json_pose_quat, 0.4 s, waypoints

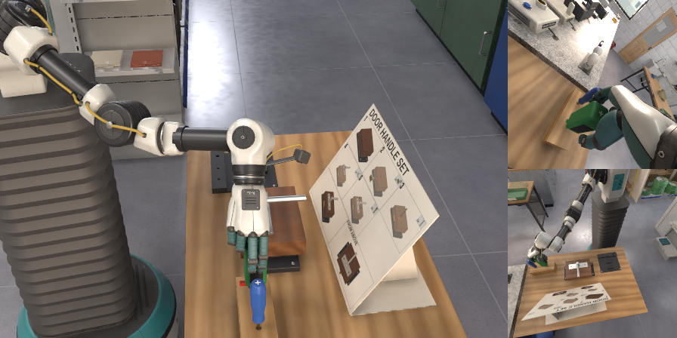R 425 -716 194, -7 0 -100, -18 -98 1, 64, tips 15 7 124, 23 86 125, 6 86 125, -10 41 64, -22 39 59. Base. Camera 240 -1517 1010, 18 78 -60, 97 -24 -1
{"arm": {"position": [0.425, -0.716, 0.194], "rotation": [0.002, 0.995, -0.092, -0.034], "gripper": 0.064, "thumb": [0.015, 0.007, 0.124], "index": [0.023, 0.086, 0.125], "middle": [0.006, 0.086, 0.125], "ring": [-0.010, 0.041, 0.064], "little": [-0.022, 0.039, 0.059]}, "base": [0.000, 0.000, 0.000]}

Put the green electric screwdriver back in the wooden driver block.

{"arm": {"position": [0.424, -0.716, 0.228], "ring": [-0.010, 0.040, 0.066], "little": [-0.021, 0.040, 0.059]}}
